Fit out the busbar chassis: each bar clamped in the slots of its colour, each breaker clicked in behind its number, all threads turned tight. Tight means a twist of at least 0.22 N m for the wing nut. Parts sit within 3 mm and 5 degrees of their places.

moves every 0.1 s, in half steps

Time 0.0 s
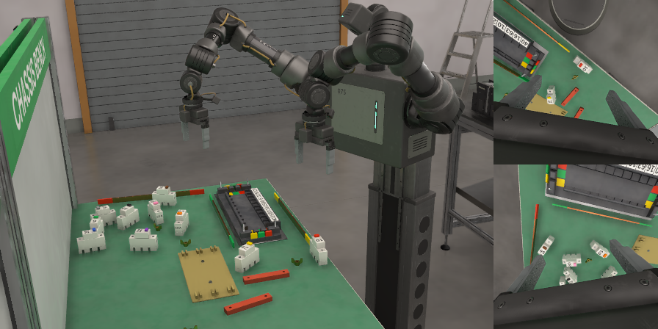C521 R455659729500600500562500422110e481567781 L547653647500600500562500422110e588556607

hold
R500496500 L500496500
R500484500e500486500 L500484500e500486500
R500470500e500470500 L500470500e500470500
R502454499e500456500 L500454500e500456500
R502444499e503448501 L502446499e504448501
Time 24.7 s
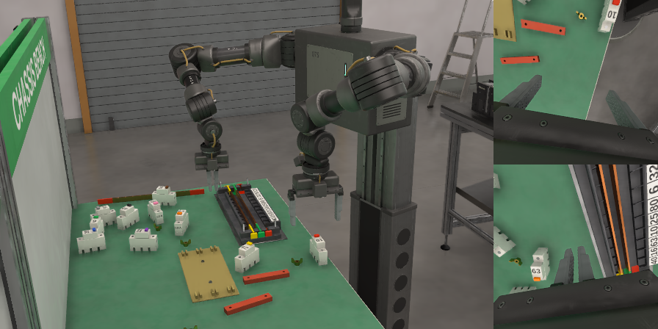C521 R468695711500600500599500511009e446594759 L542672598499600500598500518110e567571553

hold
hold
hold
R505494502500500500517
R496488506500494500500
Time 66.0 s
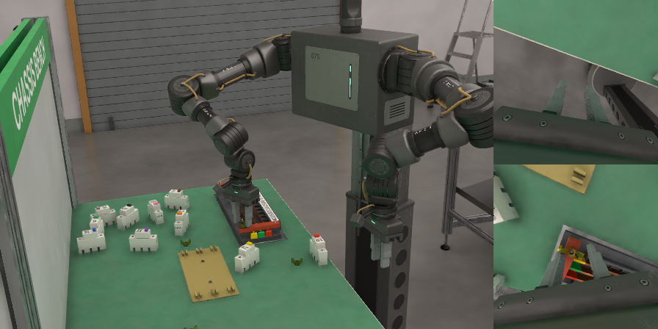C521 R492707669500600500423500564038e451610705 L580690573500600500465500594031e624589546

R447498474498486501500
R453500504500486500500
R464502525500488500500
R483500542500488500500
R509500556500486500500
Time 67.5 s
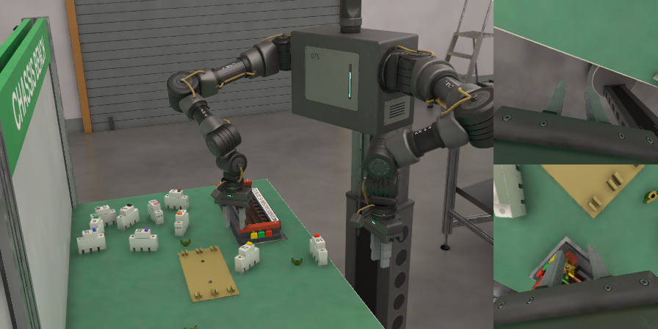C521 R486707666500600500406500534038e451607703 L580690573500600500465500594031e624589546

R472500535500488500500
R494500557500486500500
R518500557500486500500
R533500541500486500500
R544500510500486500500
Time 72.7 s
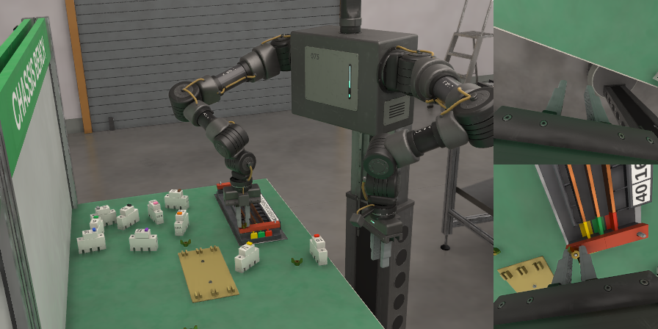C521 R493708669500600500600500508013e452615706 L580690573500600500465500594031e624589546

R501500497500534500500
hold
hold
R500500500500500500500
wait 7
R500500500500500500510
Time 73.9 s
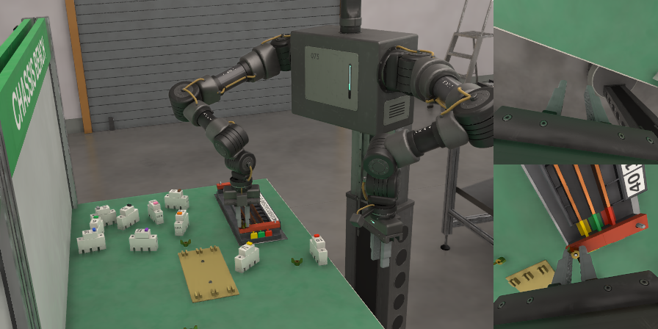C521 R493708669500600500600500502013e452615706 L580690573500600500465500594031e624589546

R500500500500502500500
R499498498
hold
R500498500498502501500
R501490502e498484494
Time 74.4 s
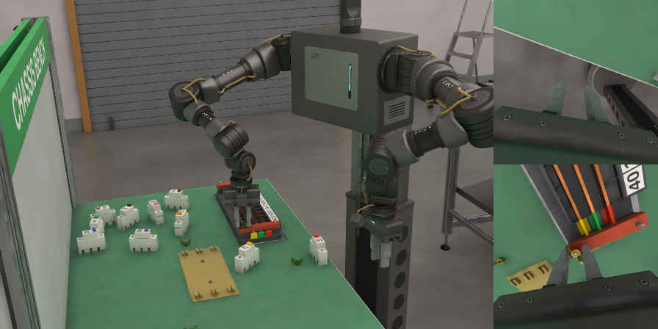C521 R493708669500600500600500500023e452615706 L580690573500600500465500594031e624589546

R501474502e495464487
R497450499500498500500e492440482
R493428498500492500506e487426487
R476424498502474499500e483418500
R451436498502450499500
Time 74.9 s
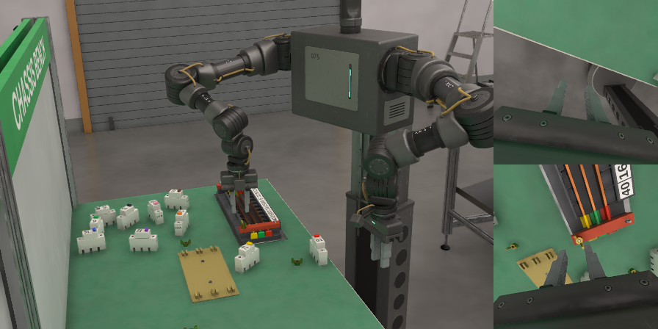C521 R490694668500600500599500512029e449601703 L580690573500600500465500594031e624589546

R427460498500428500500
R408482496500410500500
R399494495500402500500
R398500493500398500500e486470534
R398504493500396500500e491470524
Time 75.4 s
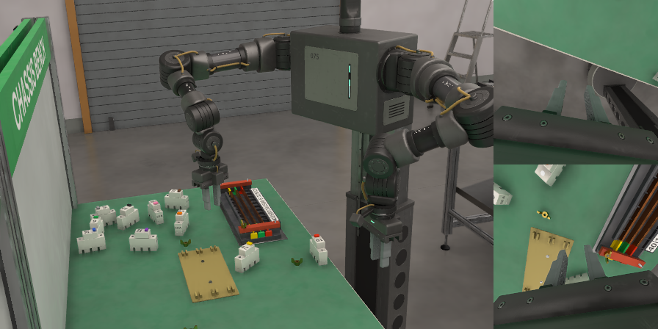C521 R467690667500600500563500578029e445591713 L580690573500600500465500594031e624589546

R401510494501396502500
R405524495498402501500
R414540496498414501500
R436548499498436501500
R466546499501462502500
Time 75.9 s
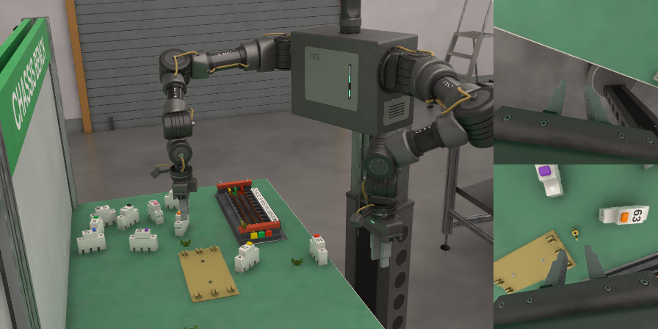C521 R448697666501600500501500600029e444591715 L580690573500600500465500594031e624589546

R489534499501484502500
hold
hold
hold
hold
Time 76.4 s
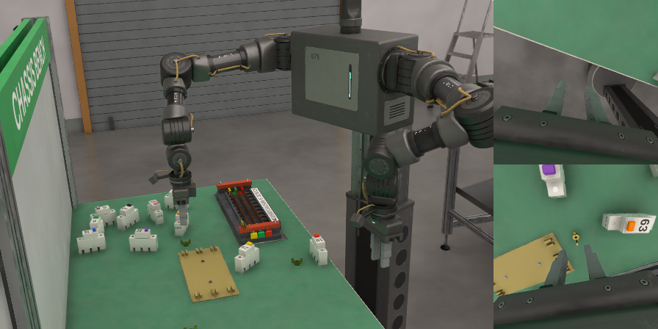C521 R447701666500600500494500600029e445593714 L580690573500600500465500594031e624589546

R498518501
R500542500
R500574500
R500590500e516576492
R500584500e518578496
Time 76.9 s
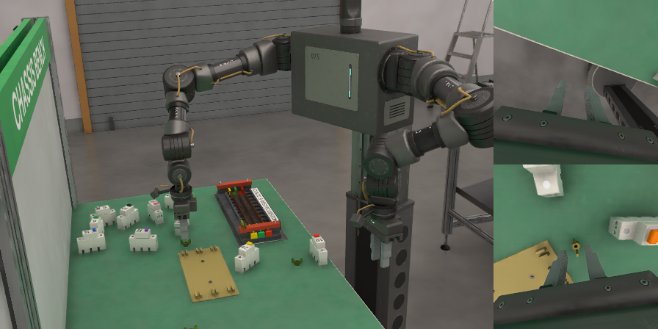C521 R447716666500600500494500600029e447603712 L580690573500600500465500594031e624589546

R500560500
R500530500
hold
hold
R500498500500500500477
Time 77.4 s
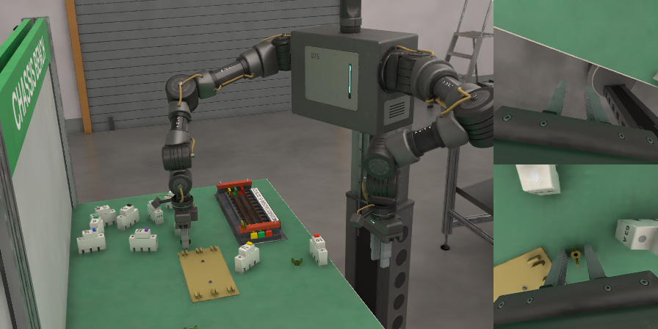C521 R447722666500600500494500600029e449610711 L580690573500600500465500594031e624589546

hold
hold
hold
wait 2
R501482502
R502460506
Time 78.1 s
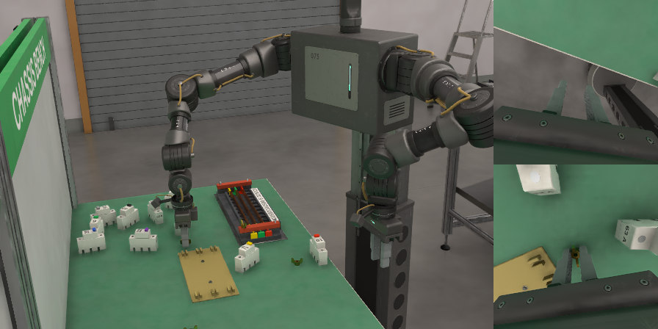C521 R447721666500600500494500600014e448610712 L580690573500600500465500594031e624589546

R506426523500502500500
R513406549
R523410585
R532436618499502498500
R538466641499504498500e480470632
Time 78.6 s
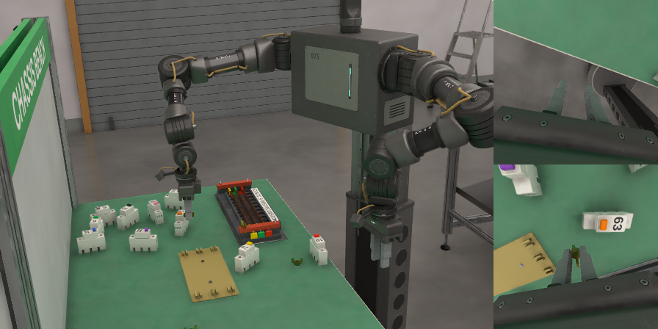C521 R451702680499600500495500600014e441597729 L580690573500600500465500594031e624589546

R539488649e491482632
R538498648
R540502647502502499500
R540500647502504499500e527516652
R540500645
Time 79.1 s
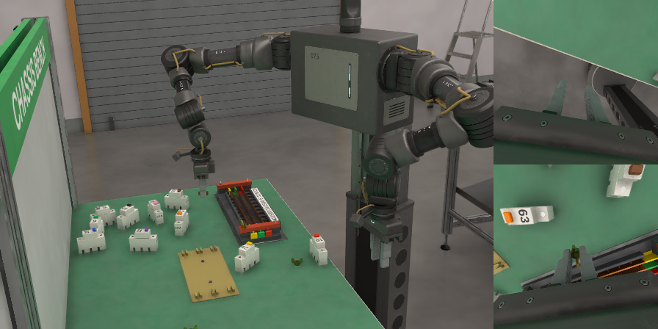C521 R459701713500600500498500600014e443596763 L580690573500600500465500594031e624589546

R538500648500504500500
R540502645
R538506641500504500500
R534508628
R526514595
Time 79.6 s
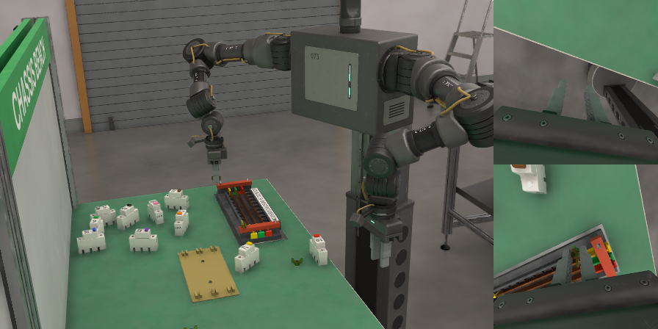C521 R470702751500600499501501600014e460595800 L580690574500600500465500594031e624589546

R516518558502502499500
R505514526
hold
hold
hold
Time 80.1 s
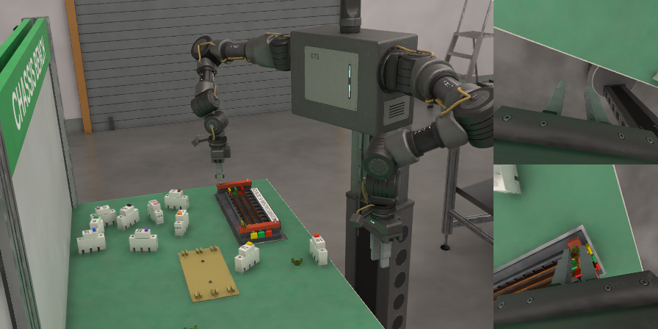C521 R472704759500600500502500600014e465594806 L580690573500600500465500594031e624589546

hold
R502500499
R501504497
R501508497
R500514500
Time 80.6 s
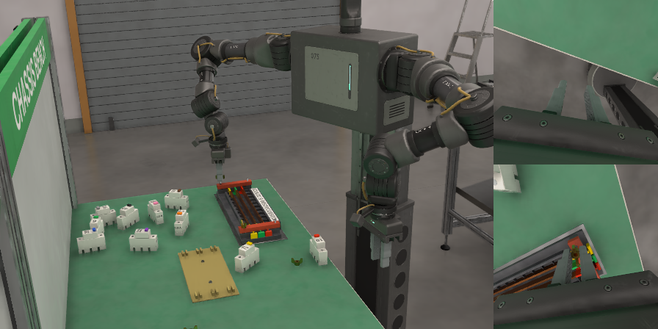C521 R472705758500600500502500600014e465595806 L580690573500600500465500594031e624589546

R500516500
R500516500
R500510500
R500504500498500501500
hold
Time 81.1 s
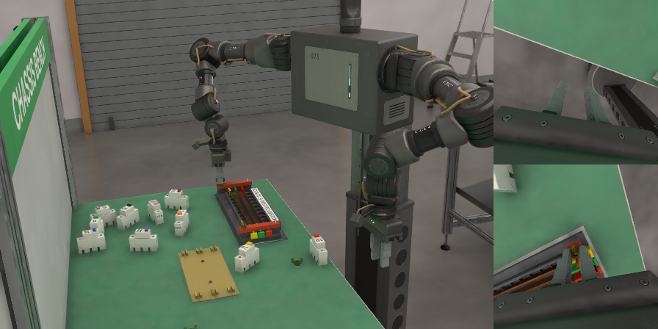C521 R472708759500600500502500600014e464596805 L580690573500600500465500594031e624589546

hold
hold
R500502500500500500524
hold
hold
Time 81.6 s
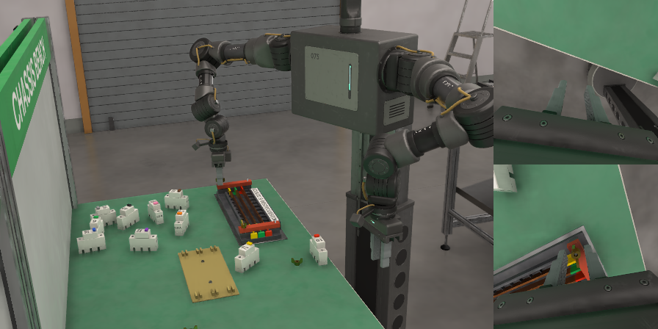C521 R472708759500600500502500600037e464596804 L580690573500600500465500594031e624589546

hold
R500498500
hold
R492498503500496500500
R477496508500492500500
R468494517500488500500
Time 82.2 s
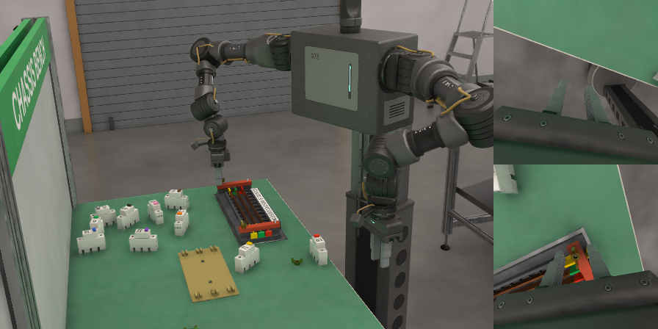C521 R470707759500600500499500600038e464596805 L580690573500600500465500594031e624589546

R468496530500486500500
R481498538500486500500
R495500542500486500500
R522500539500486500500
R548502530500486500500
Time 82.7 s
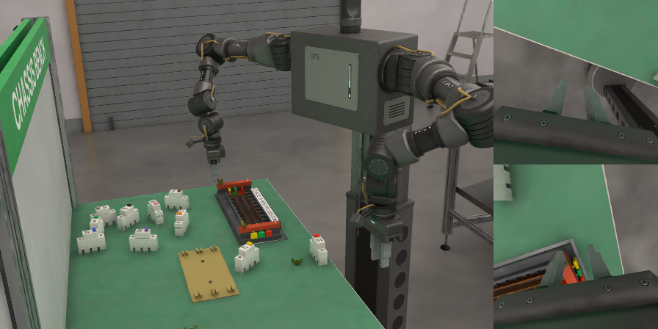C521 R466707766500600500489500599038e470593812 L580690573500600500465500594031e624589546

R558502509500486500500
R553500488500486500500
R529498467500486500500
R508500455499486498500
R480500454499486498500
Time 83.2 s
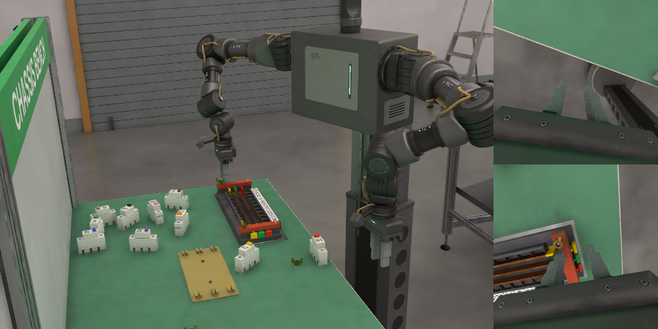C521 R476707764500600500476500597038e469594810 L580690574500600500465500594031e624589546

R451500462500486500500
R439500483500486500500
R444500504500486500500
R463500528500488500500
R483500542500488500500
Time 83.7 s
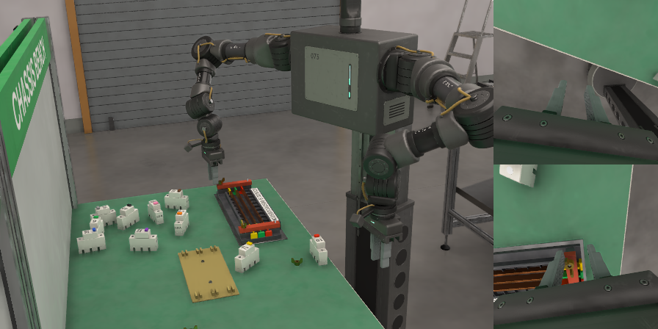C521 R465707761501600500465500594038e466595807 L580690573500600500465500594031e624589546

R509500545501486502500
R540500541500486500500
R555500523500486500500
R553500501500486500500
R538500476500486500500
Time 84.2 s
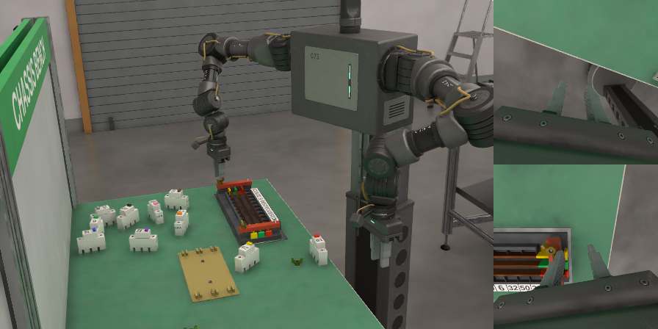C521 R472707768500600500454500589038e471593813 L580690574500600500465500594031e624589546

R518500460500486500500
R492500452500486500500
R461500450500486500500
R445500464500486500500
R443500488500486500500
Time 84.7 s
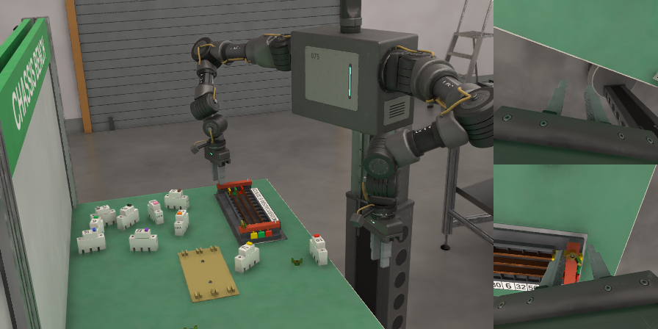C521 R469707759500600500444500583038e464596805 L580690573500600500465500594031e624589546

R459500516500486500500
R471500533500488500500
R496500544500488500500
R526500550500488500500
R545500539500486500500
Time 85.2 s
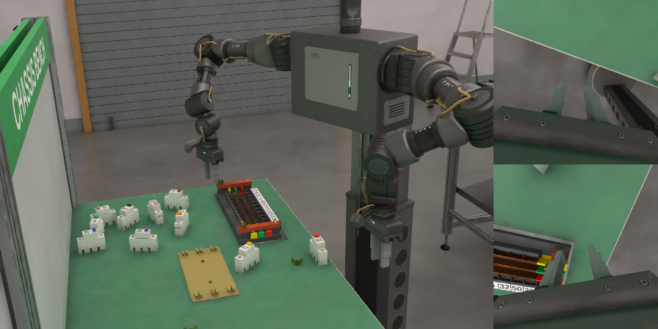C521 R464707764500600500436500577038e468594810 L580690573500600500465500594031e624589546

R552500516500486500500
R542500488500486500500
R531500468502486499500
R507500453502486499500
R478500442500484500500
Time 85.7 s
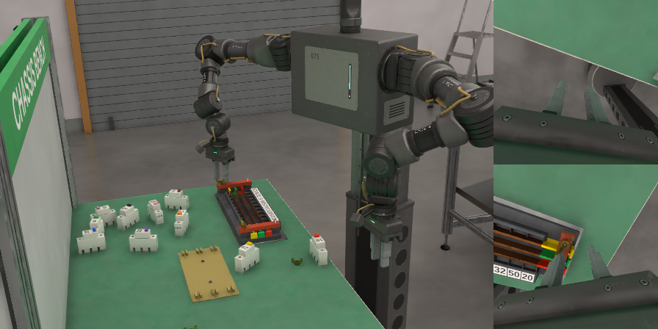C521 R473708763500600500427500568038e468595809 L580690574500600500465500594031e624589546

R455500450497486499500e464508457
R448500471498486501500
R454500503500486500500
R467500526500486500500
R483500542500488500500
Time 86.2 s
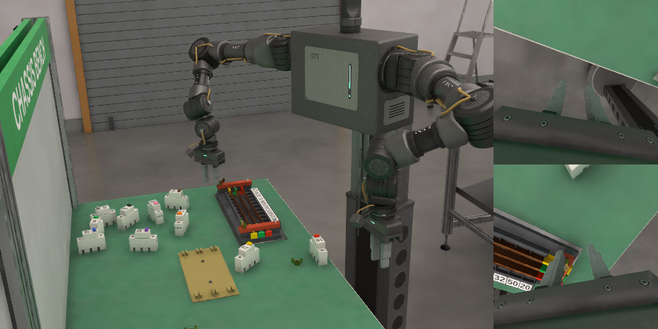C521 R463708759500600500419500558038e464595804 L580690573500600500465500594031e624589546

R511500556500488500500
R533500548500486500500
R546500529500486500500
R544500500500486500500
R536500477500486500500
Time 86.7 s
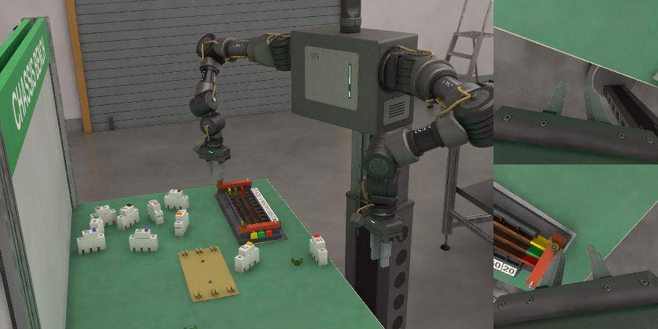C521 R469708766500600499413500549038e469593811 L580690574500600500465500594031e624589546

R521500457502486499500
R496500438500486500500
R488500447500488500500
R501502478
R516504509
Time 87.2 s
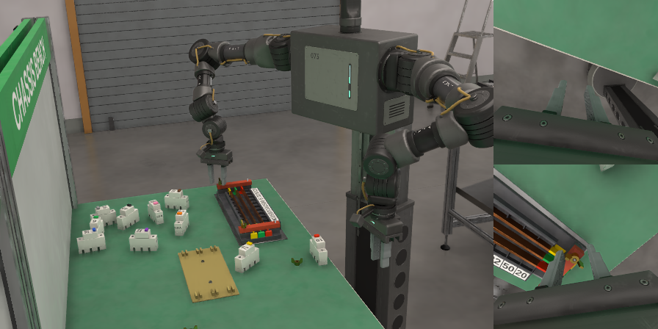C521 R470708757500600500408500540038e463597804 L580690573500600500465500594031e624589546

hold
hold
hold
R499500498500500500469
hold
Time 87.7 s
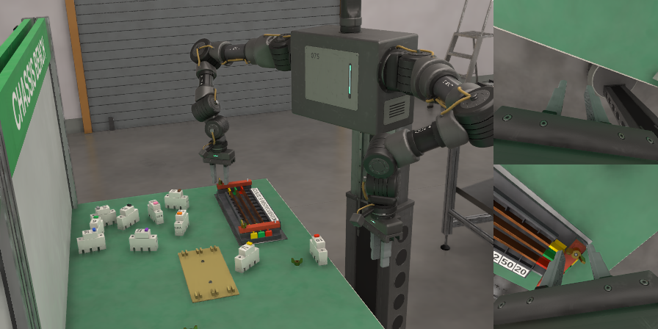C521 R472708758500600500408500540038e464597805 L580690573500600500465500594031e624589546

hold
hold
hold
hold
hold
hold
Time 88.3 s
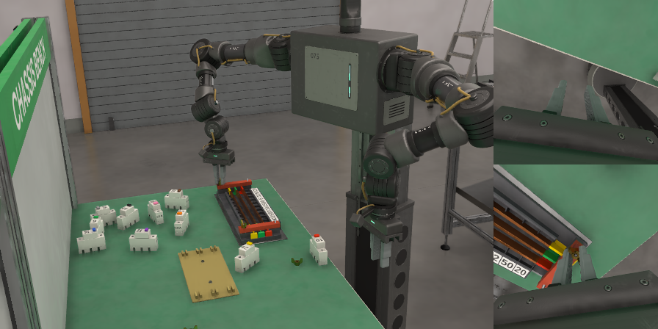C521 R472708758500600500408500540013e464597805 L580690573500600500465500594031e624589546

R500498500500546500500
R500500500500592500500
R502498499500618500500
R502498499500620500500
R502498499500620500500
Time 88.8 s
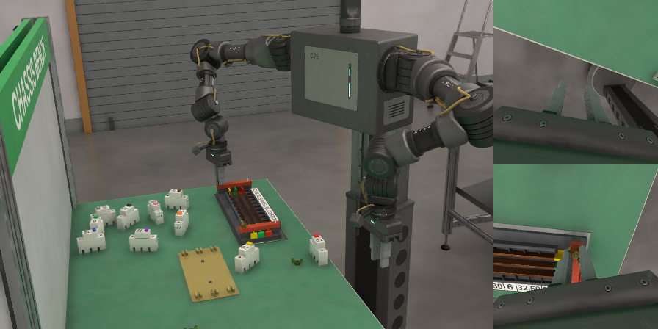C521 R472708759500600500455500589013e464597805 L580690573500600500465500594031e624589546

R502498499498620501500
R502498499498622501500
R502498499500620500500
R504498499500620500500
R503498497500622500500
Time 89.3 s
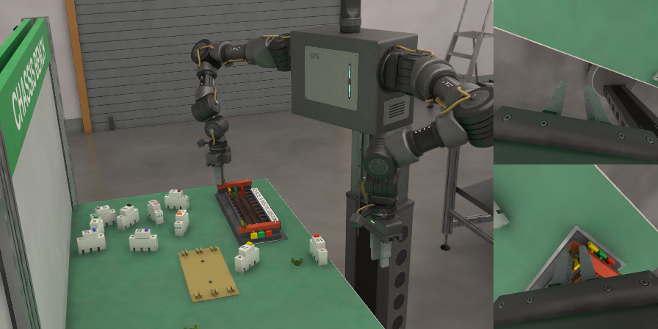C521 R472708759500600500552500586013e465597806 L580690574500600500465500594031e624589546

R503498497500622500500
R501498497498622501500e499498496
R501498497498620501500
R501498496498622501500
R501498496500622500500
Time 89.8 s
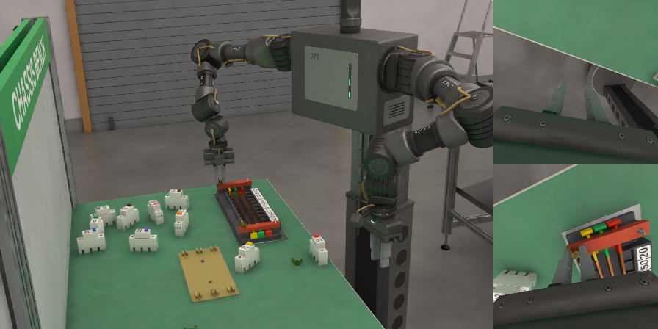C521 R472708759500600500599500510013e465597805 L580690573500600500465500594031e624589546

R501498496500614500500
R499498496498578501500
hold
hold
hold
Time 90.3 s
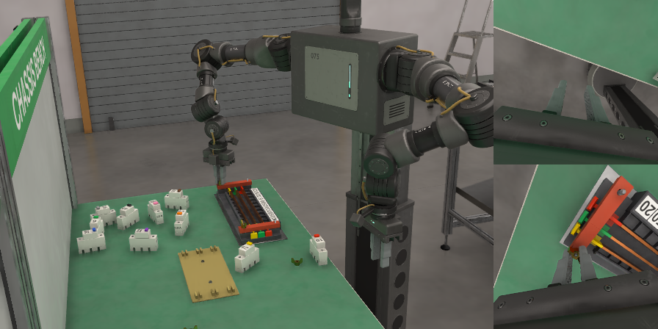C521 R472708759500600500586500450013e465598805 L580690573500600500465500594031e624589546

hold
R499498496500502500510
hold
R499496496499502503500
hold
R501490502
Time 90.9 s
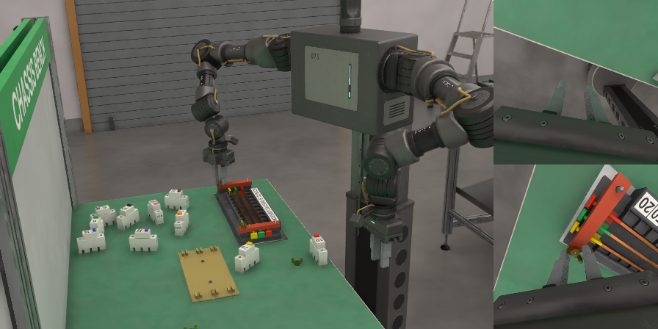C521 R472708758500600500586500448023e465598806 L580690573500600500465500594031e624589546

R501476502
R502452499
R502424495500498500500
R505418471500490500506
R508434438502480499500
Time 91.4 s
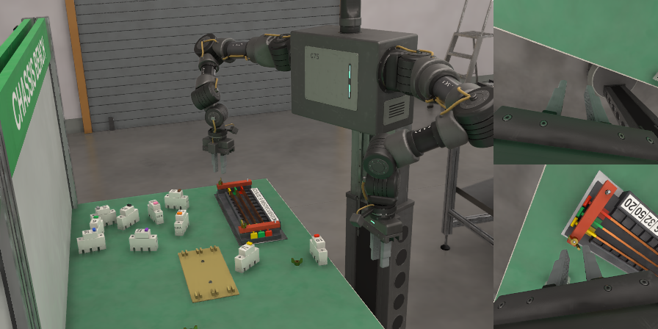C521 R472695757499600500587500450023e468593809 L580690574500600500465500594031e624589546

R513462402502470499500e421518405
R516486374502460499500e397526354
R517496361502456499500
R524500354499452498500e415518303
R528500355500452500500e433504295
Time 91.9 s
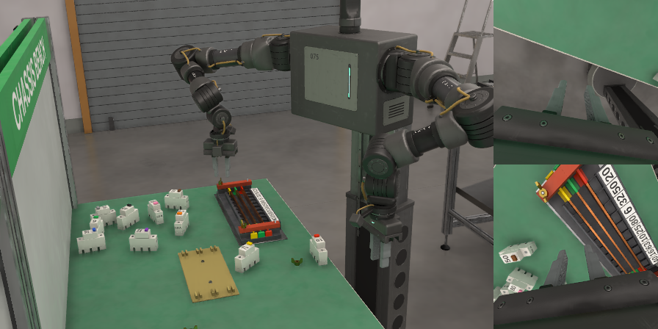C521 R476690728500600500598500480029e446599775 L579690573500600500465500594031e624589546

R531498358500452500500e455482289
R534498359500450500500e478486302
R535500361500450500500e499496320
R539500362500448500500e515504336
R543500362499448498500e529498344
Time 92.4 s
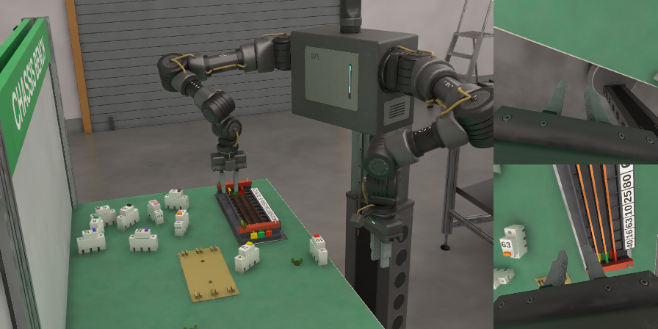C521 R484690693499600501597500522029e442597728 L580690573500600500465500594031e624589546

R548500365499446498500e540482346
R554498367498444501500e549476354
R561498371498442501500e560484363
R573500375500440500500e568496373
R584500386500438500500e576500383
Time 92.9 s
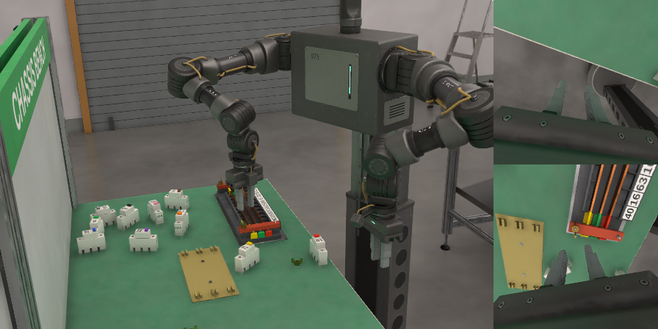C521 R498690661500600501576500565029e454594692 L580690573500600500465500594031e624589546

R596498397498434501500e586500388
R606502404498432501500e596500393
R611506411500434500500e605504400
R607520418500438500500e601522419
R594540429497444499500
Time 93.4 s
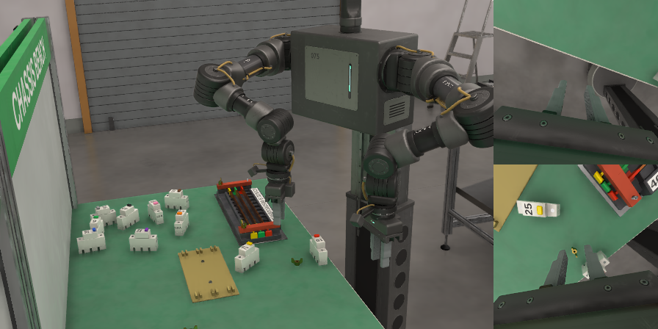C521 R523692637499600501530500595029e478595667 L580690573500600500465500594031e624589546

R569550449497460499500
R537550472498478501500
R512536492500492500500
hold
R498504501
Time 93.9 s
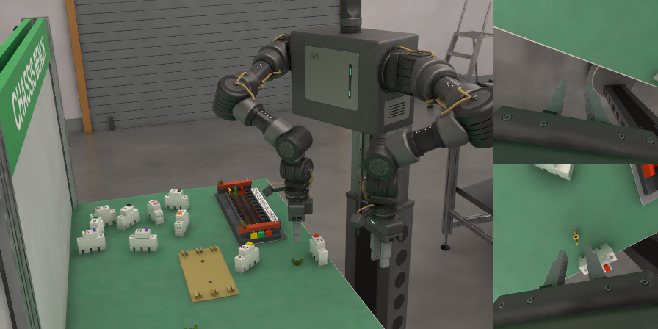C521 R532701630500600500510500599029e490603661 L580690573500600500465500594031e624589546

hold
hold
R500520500
R498542501498502501500e501546510
R499572503e509572514
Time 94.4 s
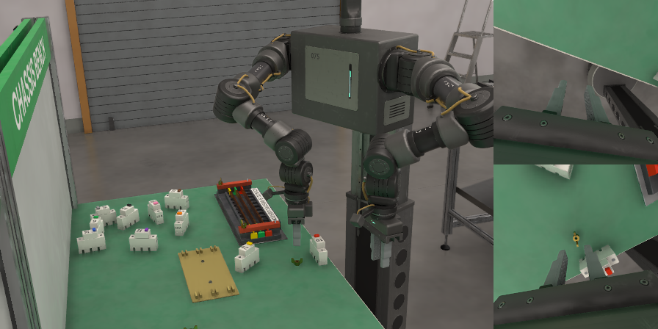C521 R532705630500600500511500599029e490606661 L580690573500600500465500594031e624589546

R498588501500502500500e514586521
R498580501e517578519
R498558501
R501530502
R501512502
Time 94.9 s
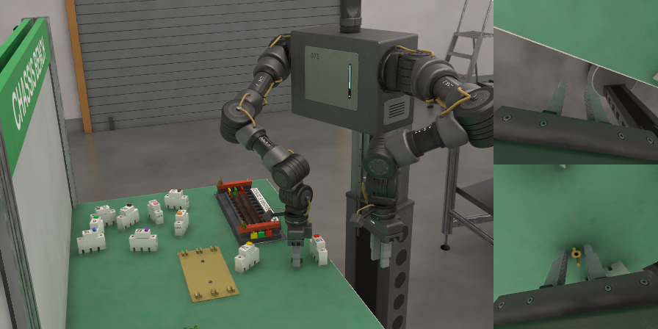C521 R532721630500600500512500599029e493622665 L580690573500600500465500594031e624589546

hold
R500500500500500500477
hold
hold
hold
